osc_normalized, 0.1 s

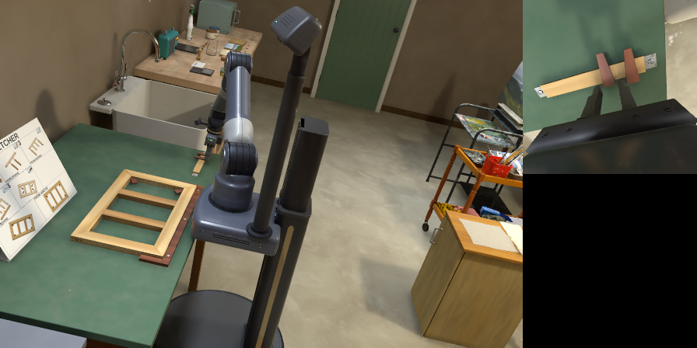R 223 -453 32, 7 0 -100, 0 -100 0, 31. Base. Camera -11 1493 1002, -1 -89 -46, -98 -9 20

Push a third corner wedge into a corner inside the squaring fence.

[0.002, -0.002, -0.015, 0.000, 0.000, 0.000, 0.43, 0.000, 0.000, 0.000]
